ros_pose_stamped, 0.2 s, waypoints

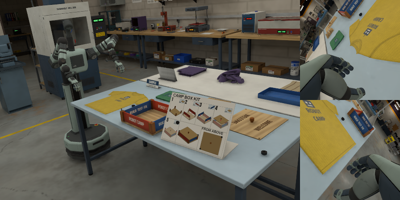R 548 -257 947, 0 0 -100, 100 7 0, 49, tips 13 10 105, 18 71 105, 4 72 105, -10 72 102. L 487 261 976, -1 1 -100, -100 -2 1, 45, tips 12 -13 105, 18 -70 106, 3 -71 105, -10 -72 102. Base. Camera 2724 -1248 1613, -72 60 -34, 67 74 -10
right_pose: {position: {x: 0.5483, y: -0.2569, z: 0.9469}, orientation: {x: -0.682, y: -0.731, z: -0.002, w: 0.001}}
right_gripper: {position: 0.0486}
right_thumb: {thumb_x: 0.0126, thumb_y: 0.0100, thumb_z: 0.1045}
right_index: {index_x: 0.0175, index_y: 0.0708, index_z: 0.1054}
right_middle: {middle_x: 0.0036, middle_y: 0.0716, middle_z: 0.1052}
right_ring: {ring_x: -0.0104, ring_y: 0.0720, ring_z: 0.1023}
left_pose: {position: {x: 0.4869, y: 0.2606, z: 0.9756}, orientation: {x: 0.714, y: -0.700, z: -0.006, w: 0.001}}
left_gripper: {position: 0.0450}
left_thumb: {thumb_x: 0.0125, thumb_y: -0.0130, thumb_z: 0.1045}
left_index: {index_x: 0.0176, index_y: -0.0700, index_z: 0.1055}
left_middle: {middle_x: 0.0035, middle_y: -0.0711, middle_z: 0.1053}
left_ring: {ring_x: -0.0104, ring_y: -0.0718, ring_z: 0.1022}
base: {forward: 0.0000, left: 0.0000, turn_left: 0.000}

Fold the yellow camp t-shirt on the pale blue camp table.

right_pose: {position: {x: 0.5670, y: -0.2431, z: 0.9327}, orientation: {x: -0.690, y: -0.724, z: 0.000, w: 0.002}}
right_gripper: {position: 0.0509}
right_thumb: {thumb_x: 0.0127, thumb_y: 0.0077, thumb_z: 0.1045}
right_index: {index_x: 0.0176, index_y: 0.0703, index_z: 0.1054}
right_middle: {middle_x: 0.0035, middle_y: 0.0717, middle_z: 0.1052}
right_ring: {ring_x: -0.0105, ring_y: 0.0718, ring_z: 0.1023}
left_pose: {position: {x: 0.5009, y: 0.2364, z: 0.9567}, orientation: {x: 0.709, y: -0.705, z: -0.003, w: 0.003}}
left_gripper: {position: 0.0515}
left_thumb: {thumb_x: 0.0124, thumb_y: -0.0073, thumb_z: 0.1046}
left_index: {index_x: 0.0176, index_y: -0.0715, index_z: 0.1050}
left_middle: {middle_x: 0.0034, middle_y: -0.0706, middle_z: 0.1053}
left_ring: {ring_x: -0.0105, ring_y: -0.0719, ring_z: 0.1021}
base: {forward: 0.0000, left: -0.0002, turn_left: 0.000}
